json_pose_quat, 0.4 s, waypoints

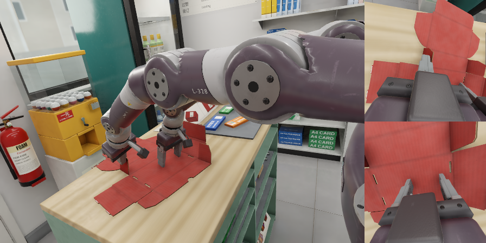R 668 -3 19, 31 -1 -95, -2 -100 0, 70. L 750 142 64, 55 -18 -82, -1 -98 21, 0. Base. Camera 117 446 432, 67 -65 -37, -73 -67 -14
{"right": {"position": [0.668, -0.003, 0.019], "rotation": [0.002, 0.987, -0.012, 0.158], "gripper": 0.070}, "left": {"position": [0.750, 0.142, 0.064], "rotation": [0.100, 0.953, 0.027, 0.284], "gripper": 0.000}, "base": [0.000, 0.000, 0.000]}

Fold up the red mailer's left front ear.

{"right": {"position": [0.668, -0.003, 0.015], "rotation": [0.000, 0.988, -0.017, 0.156]}, "left": {"position": [0.696, 0.201, 0.064], "rotation": [0.024, 0.979, 0.009, 0.202]}, "base": [0.000, 0.000, 0.001]}
